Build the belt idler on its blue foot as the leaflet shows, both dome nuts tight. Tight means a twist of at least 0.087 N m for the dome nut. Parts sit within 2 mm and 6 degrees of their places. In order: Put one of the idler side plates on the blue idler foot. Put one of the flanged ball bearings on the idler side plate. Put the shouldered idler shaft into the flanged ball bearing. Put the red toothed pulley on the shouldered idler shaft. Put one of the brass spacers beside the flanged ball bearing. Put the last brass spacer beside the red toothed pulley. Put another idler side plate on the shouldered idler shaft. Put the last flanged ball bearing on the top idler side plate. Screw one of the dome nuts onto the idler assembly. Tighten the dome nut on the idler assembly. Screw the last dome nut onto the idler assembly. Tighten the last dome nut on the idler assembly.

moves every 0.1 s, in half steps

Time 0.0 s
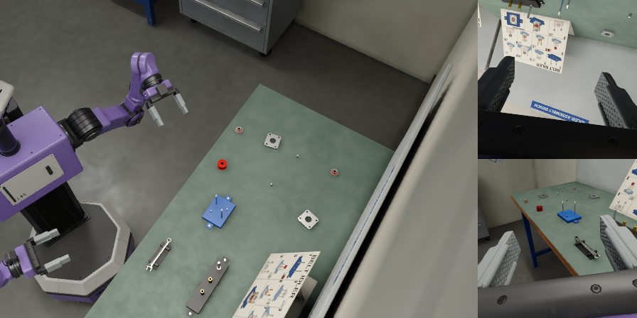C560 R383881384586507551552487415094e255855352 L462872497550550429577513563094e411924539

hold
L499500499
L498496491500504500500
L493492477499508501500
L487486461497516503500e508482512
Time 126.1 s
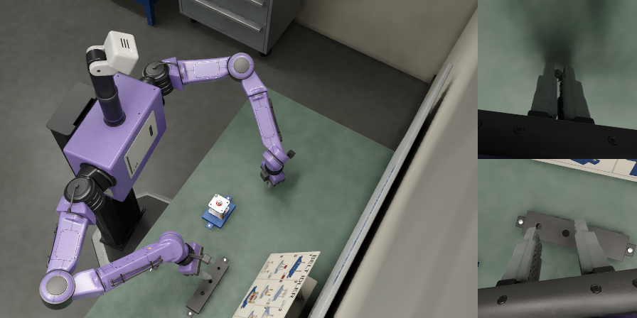C560 R497913374553585493487500401041e395850340 L552937469500600500550500414009e520845536

L420438440500490500500
L404446427500488500500
L400450423501488501500
L400450423501488501500
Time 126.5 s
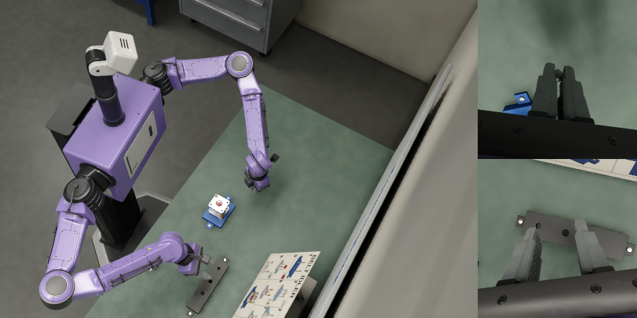C560 R497913374553585493487500401041e395850340 L538929458501600500556500417009e519839532

L400450423501488501500
L401448424500488500500
L401450424499488501500
L401452424499488501500
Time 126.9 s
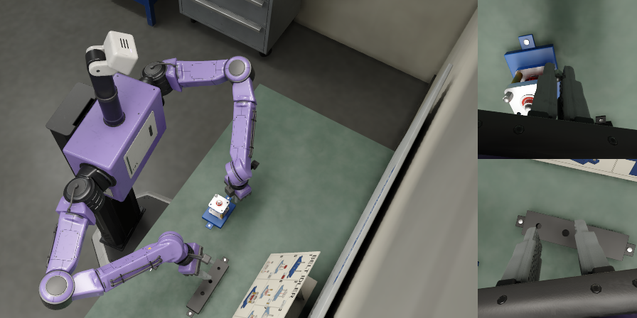C560 R497913374553585493487500401041e395850340 L518919443501600500563500422009e518834522

L407458428499490501500
L431488446500492500500
L459520469
L485530489
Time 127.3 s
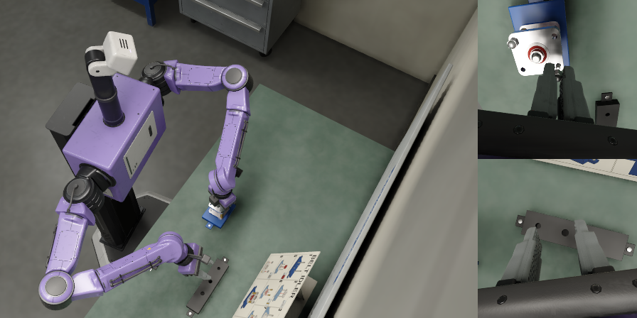C560 R496913374553585493487500401041e395850340 L506917434501600501566500425009e517833512

hold
L501504501499500501500
hold
hold
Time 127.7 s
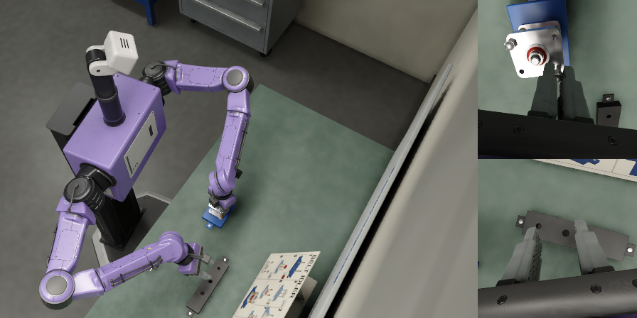C560 R497913374553585493487500401041e395850340 L506919434500600500566500425009e517834512

L501506499
L503512497
L503518500
L501516499
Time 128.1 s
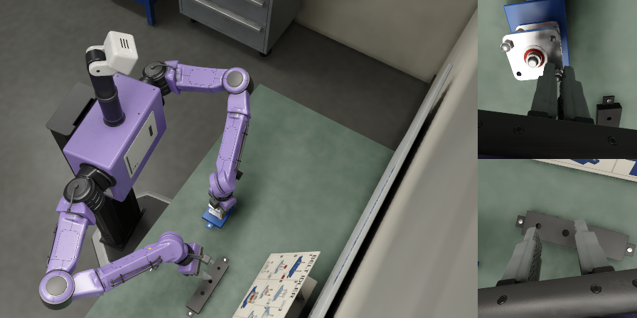C560 R497913374553585493487500401041e395850340 L506921433500600500566500425009e517835511

L500512500
hold
hold
hold
L500502500500544500500
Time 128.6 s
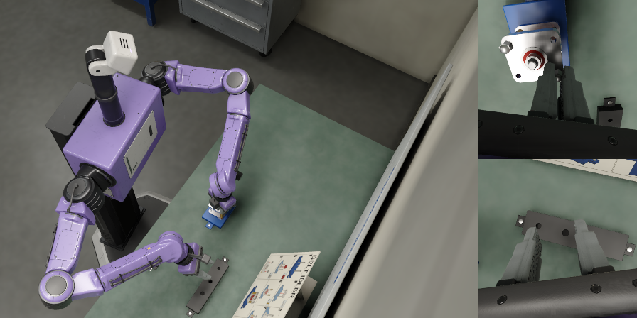C560 R497913374553585493487500401041e395850340 L506922433500600500566500425009e517836511

L500502500500590500500
L500502500500624500500
L500502500499630499500e495484494
L500502500500632500500
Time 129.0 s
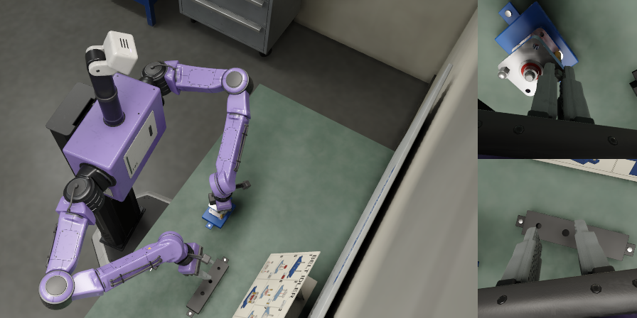C560 R497913374553585493487500401041e395850340 L506922433500600500510500401009e517835510

L500502500500632500500
L500502500500632500500
L500502500500632500500
L500502500500632500500
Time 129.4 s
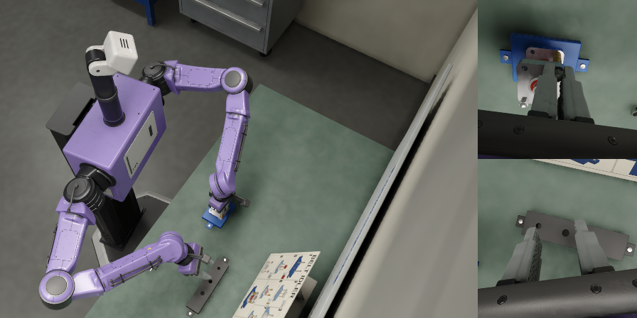C560 R497913374553585493487500401041e395850340 L506922433500600500435500424009e516833509

L500502500500630500500
L500502500500630500500
L500502500499630501500
L500502500499632501500
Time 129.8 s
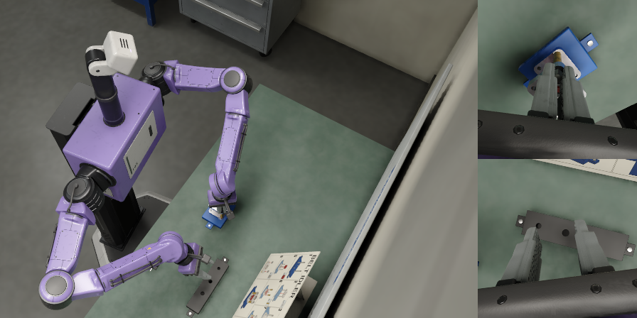C560 R497913374553585493487500401041e395850340 L506922433500600500400500493009e516832509

L500502500500632500500
L500502500500632500500
L501502501500632500500
L501502501500632500500
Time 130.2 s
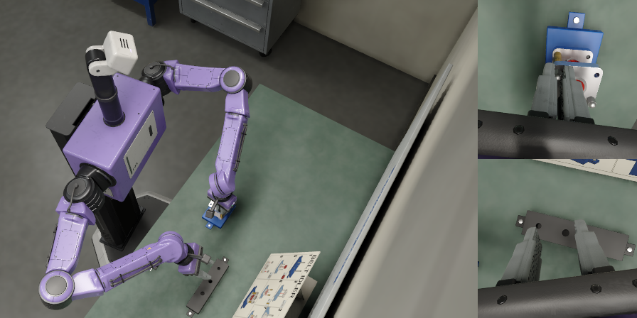C560 R497913374553585493487500401041e395850340 L506922433500600500426500568009e515831509

L501500501500632500500
L500500500500630500500
L500500500500630500500
L500500500500630500500
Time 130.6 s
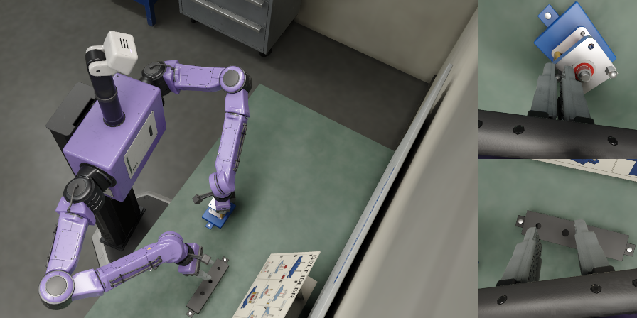C560 R497913374553585493487500401041e395850340 L506922433500600500498500600009e515830509

L500500500500630500500
L500500500500630500500
L500500500500626500500
L500500500500600500500
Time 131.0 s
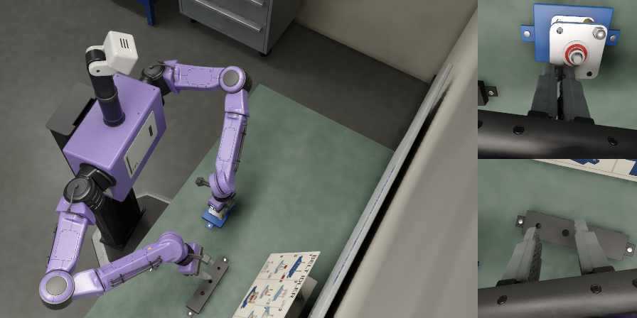C560 R497913374553585493487500401041e395850340 L506922433500600500570500572009e515830508

L500500500500568500500
L500500500500534500500
L500500500500514500510
L500500500500504500505
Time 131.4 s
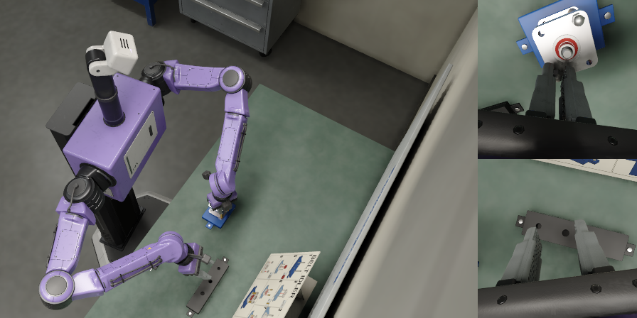C560 R497913374553585493487500401041e395850340 L506922433500600500588500547019e515830508

L500500500500492500500
L500500500500454500500e499496499
L500500500500408500500
L500500500500376500500
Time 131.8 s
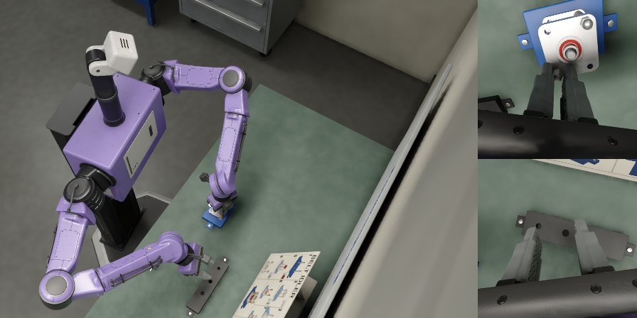C560 R497913374553585493487500401041e395850340 L506922433500600500575500566014e515829508

L500500500500366500500
L501500501500364500500
L501500501500364500500
L500500500500364500500
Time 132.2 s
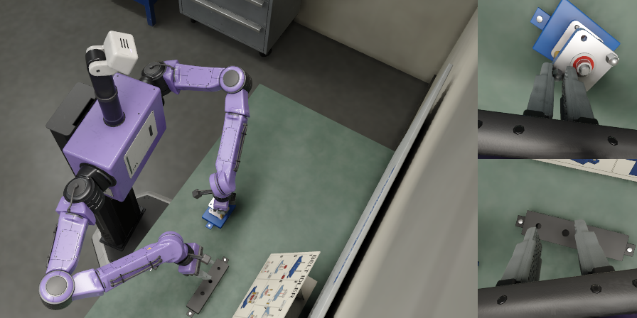C560 R497913374553585493487500401041e395850340 L506922433500600500502500600014e515830508

L500500500500364500500e500500500
L500500500500364500500
L500500500500364500500
L500500500500364500500
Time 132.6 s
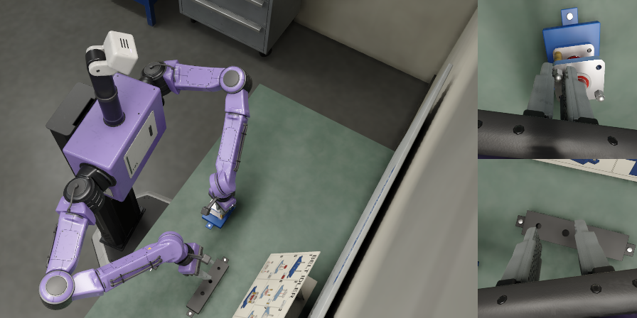C560 R497913374553585493487500401041e395850340 L506922433500600500427500568014e515831508

L500500500500364500500
L500500500500364500500
L499500501500364500500
L499500501500364500500
